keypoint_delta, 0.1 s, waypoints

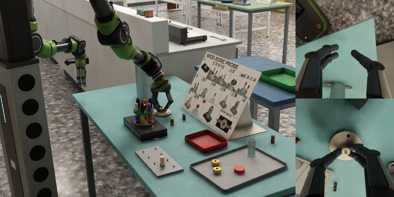R 35 722 1823, 0 100 0, -88 0 47, 12, tips 0 -14 145, 12 15 146, -12 14 147. L -376 656 2083, 0 100 0, 3 0 100, 30, tips 0 24 145, 12 -23 146, -12 -22 146. Base. Camera 1511, -2 34 94, 100 5 0

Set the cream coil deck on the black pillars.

R499480501492500504513500493t500513495i500490496m500490496 L502500500497499503496499494t500499500i500501500m500500500 B500499500
